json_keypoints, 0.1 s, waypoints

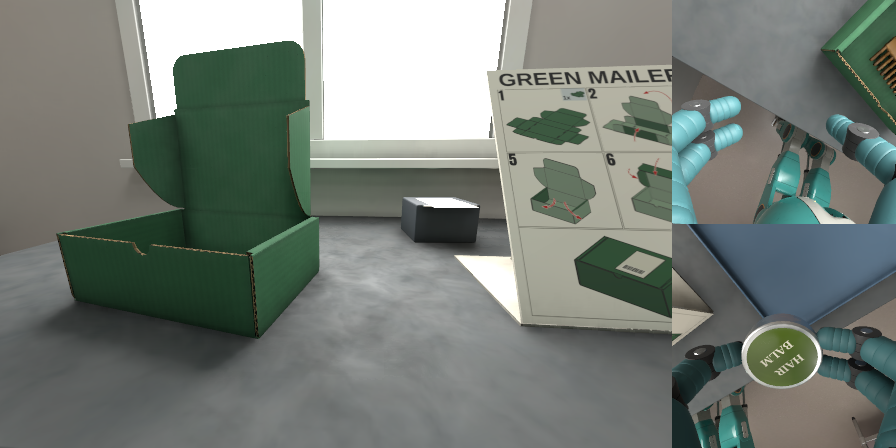R 379 -661 129, 0 0 -100, -53 -85 0, 48, tips 0 -36 135, 12 30 131, -12 30 131. L 353 362 192, 8 0 -100, 50 -86 4, 64, tips 0 41 140, 12 -40 142, -12 -40 141. Base. Camera 190 8 154, 97 9 -23, 9 -100 0
{"right": {"points": [379.5, -661.5, 249.5, 397.1, -632.4, 129.4, 360.9, -690.5, 129.5], "thumb": [0.0, -35.7, 134.5], "index": [11.5, 29.7, 130.6], "middle": [-11.5, 30.1, 130.8]}, "left": {"points": [343.4, 361.2, 312.0, 374.6, 325.2, 194.1, 332.4, 397.9, 190.8], "thumb": [0.0, 41.2, 140.3], "index": [11.5, -40.0, 141.6], "middle": [-11.5, -40.1, 141.2]}, "base": [0.0, 0.0, 0.000]}

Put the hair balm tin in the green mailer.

{"right": {"points": [379.9, -661.1, 249.5, 392.8, -638.7, 129.3, 365.2, -684.1, 129.6], "thumb": [0.0, -27.9, 133.7], "index": [11.5, 25.5, 129.5], "middle": [-11.5, 25.2, 129.2]}, "left": {"points": [342.5, 361.4, 311.2, 373.8, 325.0, 193.3, 331.4, 398.2, 189.9], "thumb": [0.0, 41.1, 140.4], "index": [11.5, -39.9, 141.7], "middle": [-11.5, -40.6, 141.9]}, "base": [0.5, 10.7, 0.000]}
